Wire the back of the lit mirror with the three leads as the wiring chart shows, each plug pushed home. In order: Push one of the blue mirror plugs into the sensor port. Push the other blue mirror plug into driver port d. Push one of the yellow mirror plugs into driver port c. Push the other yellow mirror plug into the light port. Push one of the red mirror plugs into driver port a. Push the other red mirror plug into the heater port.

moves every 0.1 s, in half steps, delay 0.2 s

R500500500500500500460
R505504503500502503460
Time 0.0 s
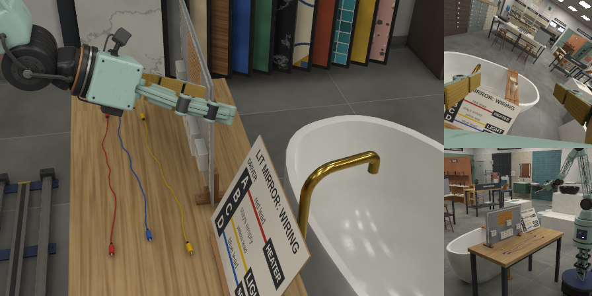C537 R499652482591538517530466411176e364518456

R513508510501504507460
R507522518500508516460
R486538524500512526460
R459554531503516532460
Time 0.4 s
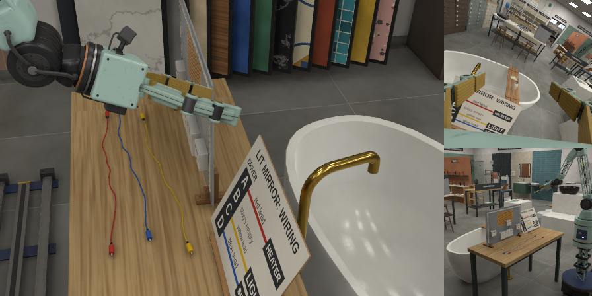C537 R501654483590541515529468410153e364518457

R441566535507518533460
R441572538509520529460
R449574539509522524460
R460576543505522519460
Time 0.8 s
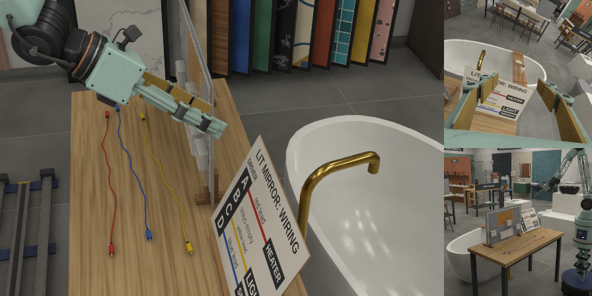C537 R492665490581558506524476406095e362518461

R464576545503526513460
R466574546500528510465
R467576545498532507500
R470576545497534505500
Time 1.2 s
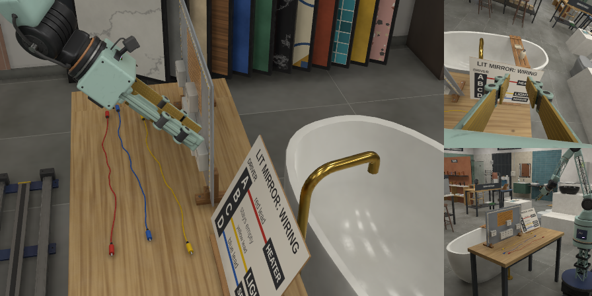C537 R483681499575566494508482402038e369521472

R471576547495536504500
R472572544497538503500
R473568543500538503500
R475566542500538503500
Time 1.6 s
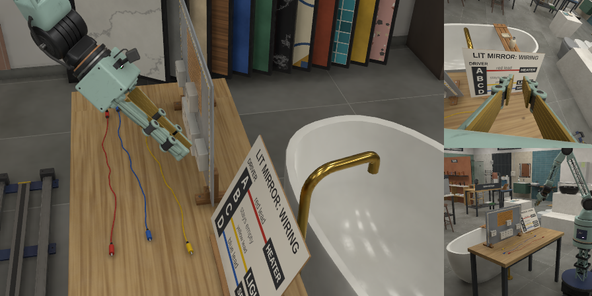C537 R477697509569567474484480403024e381530495

R475564542503538503500
R475564542504538502500
R475562539507538502500
R476562540510538502500
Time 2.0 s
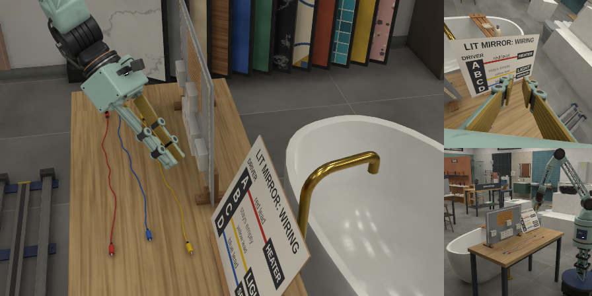C537 R471710518559568457457480412024e390542517

R478562539513538503500
R478560539513536503500
R476562540514536504500
R476562540515536503500
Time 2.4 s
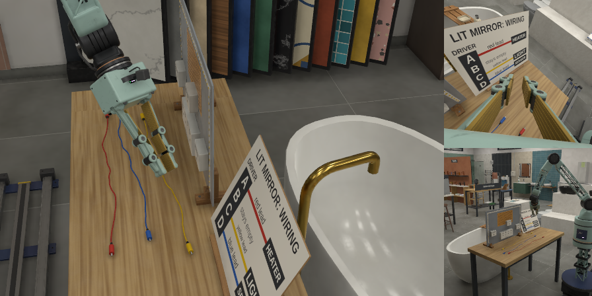C537 R466723526545571446434485426024e396554532

R476564540517534504500
R475566542517534504500
R474570544518534503500
R474578547518536503500
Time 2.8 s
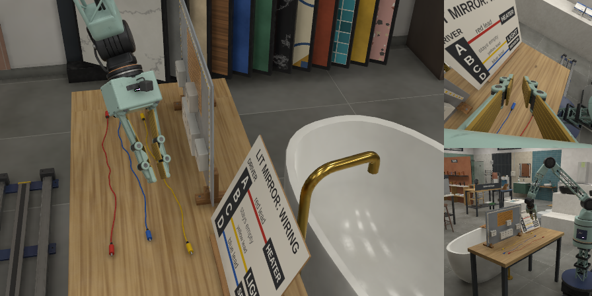C537 R460737535529577443417490445024e402565541

R473586546518532503500
R473594543517526502500
R477594532514518501500
R484588518510510502500
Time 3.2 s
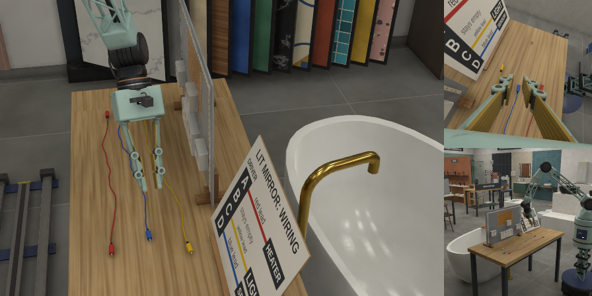C537 R454754545515582445406494466024e408576549

R493566504507504502500
R498542494
R501518492
R502506496
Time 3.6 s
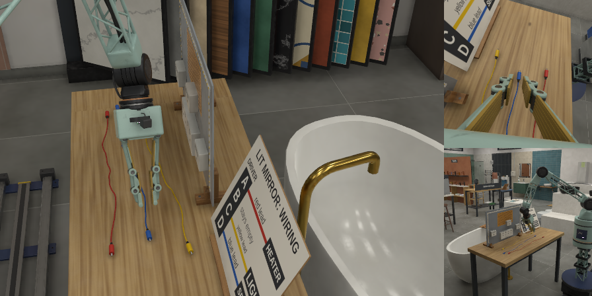C537 R451770548510584447404495472024e413589556

hold
hold
R501516492
R499532483501502502500
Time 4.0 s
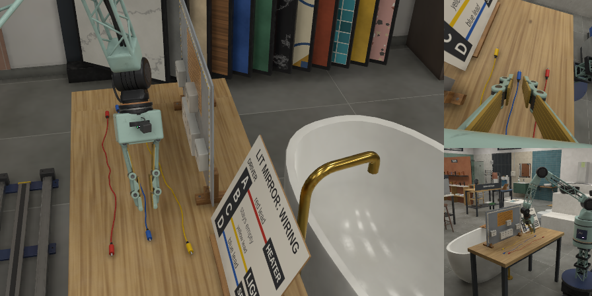C537 R451772547511585449404495472024e415590556

R499544477
R500544474
R501546476
R502542477
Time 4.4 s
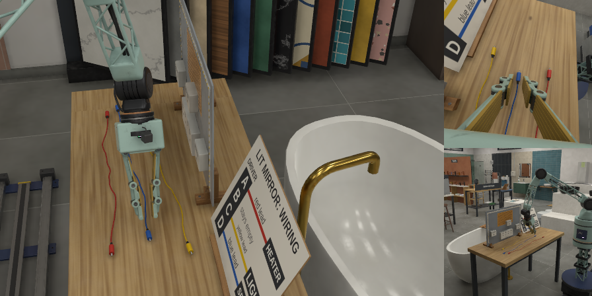C537 R451778544509585449404494473024e418594557

R503532482
R503520487
R502510493
hold
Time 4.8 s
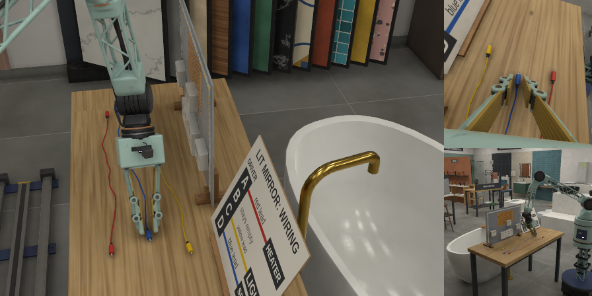C537 R452786539509585449404494473024e422600558

hold
R500500500500500500476
hold
hold
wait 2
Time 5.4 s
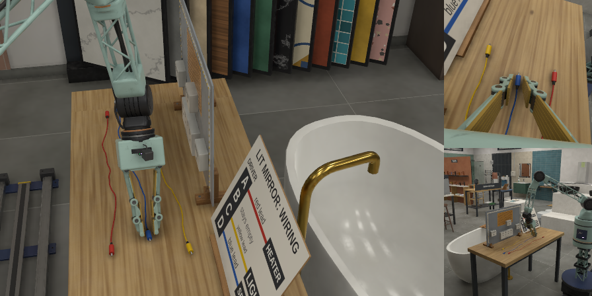C537 R452787539509586449404495473024e423601558

hold
hold
hold
hold
